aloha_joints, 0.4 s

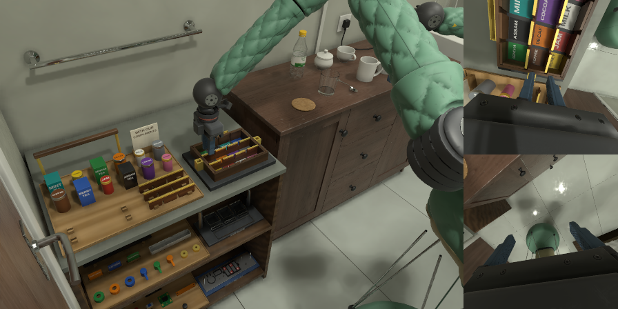R joints 83 44 -78 123 -91 99 -102, 632 -115 1018, 0 0 -100, 0 -100 0, 110. L joints 115 -4 131 112 76 46 15, 599 600 853, -1 1 -100, -95 -30 0, 24. Torso joints 648. Base. Camera -303 789 1609, 73 -22 -65, -26 -96 3
[2.012, -0.070, 2.294, 1.955, 1.324, 0.800, 0.259, 0.22, 1.452, 0.764, -1.360, 2.140, -1.582, 1.722, -1.776, 1.00, 0.648, 0.000, 0.000, 0.000]

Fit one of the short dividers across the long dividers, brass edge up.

[1.976, 0.079, 2.214, 1.840, 1.272, 0.843, 0.208, 0.22, 1.452, 0.765, -1.360, 2.141, -1.582, 1.722, -1.776, 1.00, 0.648, 0.000, 0.000, 0.000]
